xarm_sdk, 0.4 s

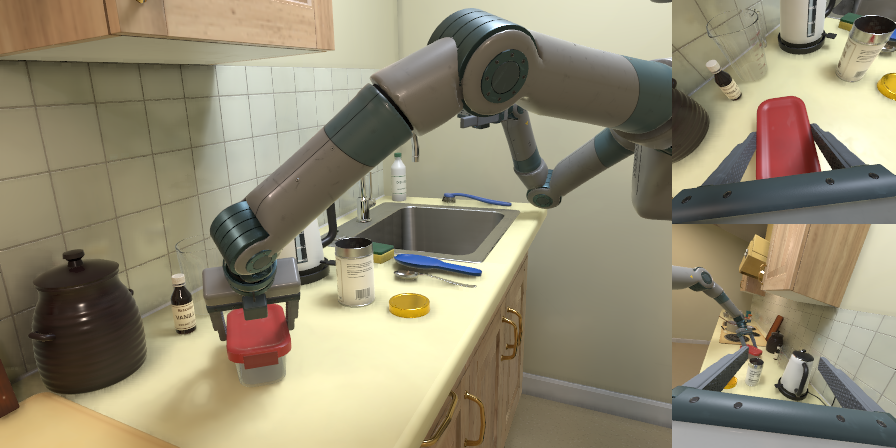R 544 -25 1261, 45 89 -7, 89 -44 12, 128. L 652 623 981, 43 -48 -76, -74 -67 0, 97. Camera 165 1175 1339, 49 -83 -26, -87 -49 -6
right.set_servo_cartesian([543.7, -24.9, 1261.1, 121.4, -82.2, 122.0])
right.set_gripper_position(850)
left.set_servo_cartesian([652.2, 622.9, 980.7, 179.7, -40.2, -47.9])
left.set_gripper_position(645)

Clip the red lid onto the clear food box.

right.set_servo_cartesian([546.6, -23.3, 1260.0, 121.8, -82.3, 121.7])
left.set_servo_cartesian([653.5, 623.9, 986.5, 179.7, -39.1, -47.9])
left.set_gripper_position(538)
